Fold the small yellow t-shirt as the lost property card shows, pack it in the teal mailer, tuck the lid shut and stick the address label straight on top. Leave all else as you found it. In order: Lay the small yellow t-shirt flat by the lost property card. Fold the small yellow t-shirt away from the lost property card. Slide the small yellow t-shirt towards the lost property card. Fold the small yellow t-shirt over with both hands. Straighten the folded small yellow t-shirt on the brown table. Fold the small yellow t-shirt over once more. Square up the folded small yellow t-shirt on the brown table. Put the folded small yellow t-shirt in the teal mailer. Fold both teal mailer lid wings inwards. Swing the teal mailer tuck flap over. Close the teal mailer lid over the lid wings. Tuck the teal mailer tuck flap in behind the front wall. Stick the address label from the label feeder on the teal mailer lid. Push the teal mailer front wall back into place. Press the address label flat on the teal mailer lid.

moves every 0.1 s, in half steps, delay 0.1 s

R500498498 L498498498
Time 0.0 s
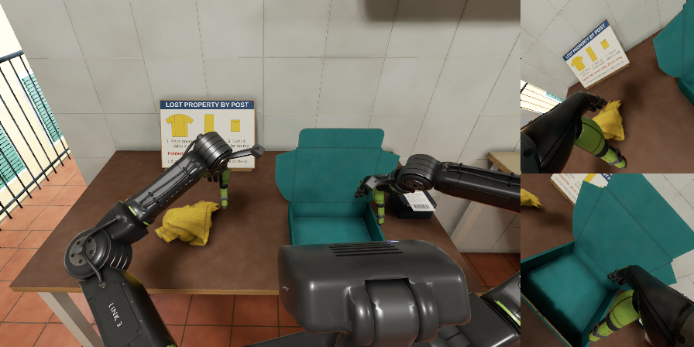C537 R579642400500600499477501597096t515488623i521606624m504606625r487607622l472604602e642584326 L473629404500600500524500403096t515512623i521394624m504394625r487393622l472396602e425611334

B500503499
B502510496
R496496496 L498498496 B504519492
B506530489
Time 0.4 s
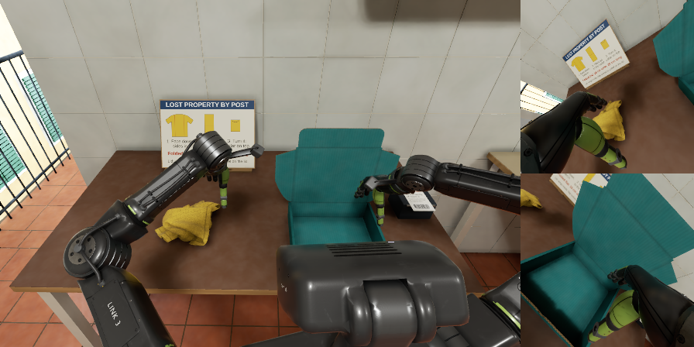C537 R578643399500600499478501598096t515488623i521606624m504606625r487607622l472604602e641584325 L472629404499600500523500403096t515512623i521394624m504394625r487393622l472396602e423611335

B508539486
B509547483
B510553480
B512560477
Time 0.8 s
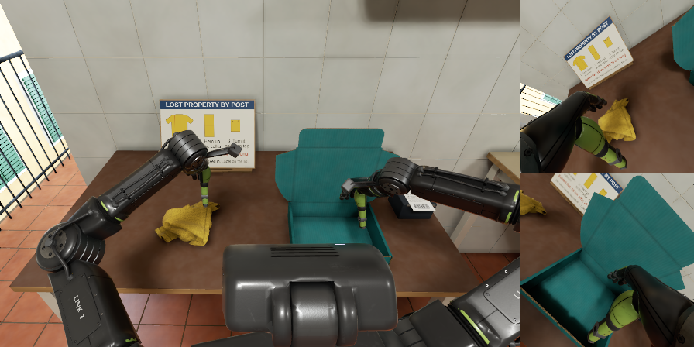C537 R567642397500600499481501598096t515488623i521606624m504606625r487607622l472604602e626584320 L461629405500600500520500402096t515512623i521394624m504394625r487393622l472396602e409611338

B513563476
B514567475
B514568475
B514567474
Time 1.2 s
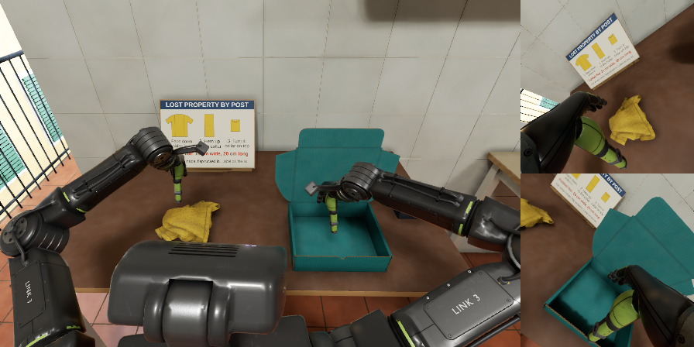C537 R545642393500600499489501599096t515488623i521606624m504606625r487607622l472604602e602584313 L440629410500600500512500401096t515512623i521394624m504394625r487393622l472396602e387611346

B514565475
B513562476
B511557479
B510552480
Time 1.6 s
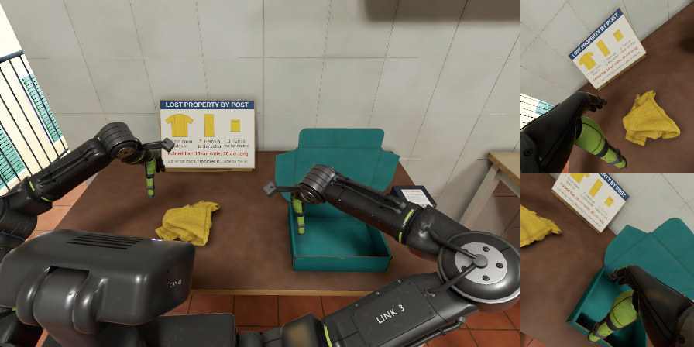C537 R525642391500600499497501600096t515488623i521606624m504606625r487607622l472604602e575584307 L422629416500600500504500400096t515512623i521394624m504394625r487393622l472396602e364611357

B509545483
B507537486
B505527490
B504517494
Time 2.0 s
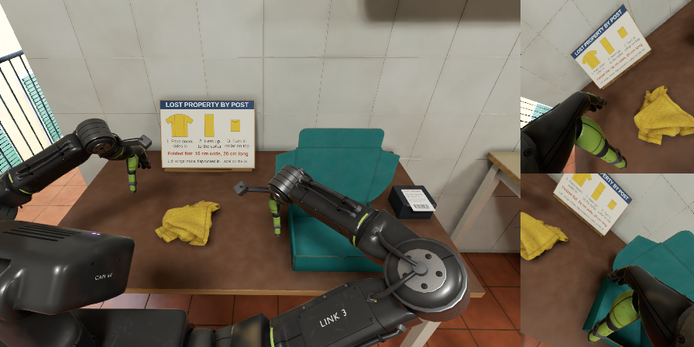C537 R511642391501600499502501600096t515488623i521606624m504606625r487607622l472604602e557584304 L409629421500600500499500400096t515512623i521394624m504394625r487393622l472396602e348611365

B502507497
hold
hold
hold
